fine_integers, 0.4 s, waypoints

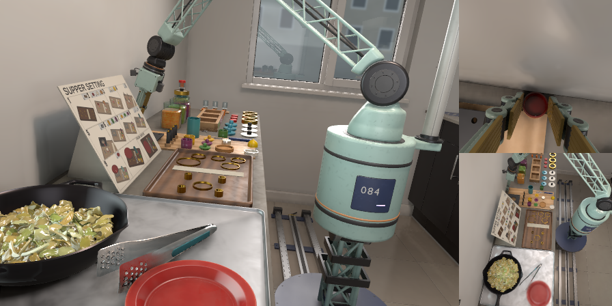R -260 -913 42, 0 -32 -95, -100 0 0, 46. Base. Camera 1219 -437 385, -96 -3 -28, -6 99 9
-26048,-91343,4204,20445,-20494,3285,4562,0,0,0

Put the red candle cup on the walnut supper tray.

-20340,-84765,12241,20397,-20455,3342,4054,1,-3,0
